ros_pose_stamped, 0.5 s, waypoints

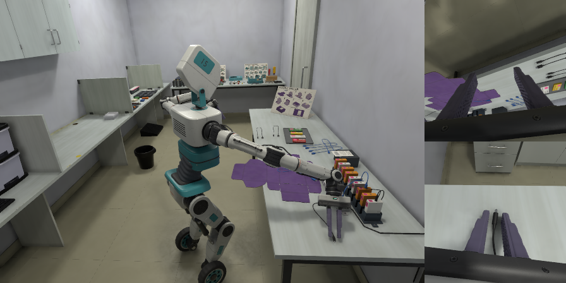R 274 -804 22, -50 -49 -71, -70 71 0, 24. L 427 330 212, 33 -47 -82, 82 58 0, 70. Base. Camera -564 -1269 860, 45 80 -40, 86 -51 -6
right_pose: {position: {x: 0.2743, y: -0.8037, z: 0.0222}, orientation: {x: 0.352, y: -0.856, z: 0.145, w: 0.350}}
right_gripper: {position: 0.0235}
left_pose: {position: {x: 0.4270, y: 0.3300, z: 0.2123}, orientation: {x: 0.438, y: 0.846, z: -0.139, w: 0.270}}
left_gripper: {position: 0.0705}
base: {forward: 0.0000, left: 0.0000, turn_left: 0.000}

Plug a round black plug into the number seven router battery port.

right_pose: {position: {x: 0.2748, y: -0.8039, z: 0.0150}, orientation: {x: 0.353, y: -0.856, z: 0.145, w: 0.348}}
right_gripper: {position: 0.0004}
left_pose: {position: {x: 0.4270, y: 0.3301, z: 0.2123}, orientation: {x: 0.438, y: 0.846, z: -0.139, w: 0.269}}
base: {forward: -0.0002, left: 0.0000, turn_left: 0.000}
